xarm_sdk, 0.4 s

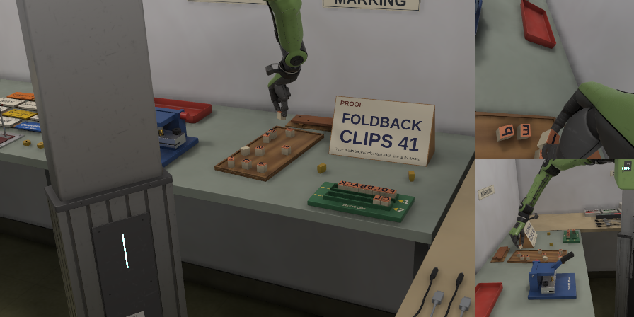R 211 -628 93, -10 -6 -99, 99 -5 -10, 8, tips 16 31 124, 15 63 126, 7 45 63, -11 44 55. Base. Camera -1493 324 813, 83 -39 -41, -45 -89 -6
arm.set_servo_cartesian([210.7, -628.3, 92.6, -174.4, 3.5, 87.6])
arm.set_gripper_position(75)
arm.move_thumb(15.7, 30.5, 124.4)
arm.move_index(15.2, 62.6, 125.6)
arm.move_middle(6.9, 45.4, 62.6)
arm.move_ring(-10.7, 43.7, 55.3)
base.move(0.0, 0.0, 0.0)

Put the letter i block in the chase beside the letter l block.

arm.set_servo_cartesian([211.1, -628.2, 92.4, -174.4, 3.5, 87.6])
arm.set_gripper_position(0)
arm.move_thumb(17.0, 42.1, 121.4)
arm.move_index(17.2, 51.1, 121.7)
arm.move_middle(6.9, 45.0, 62.9)
arm.move_ring(-10.8, 43.7, 55.3)
base.move(0.0, 0.0, -1.5)
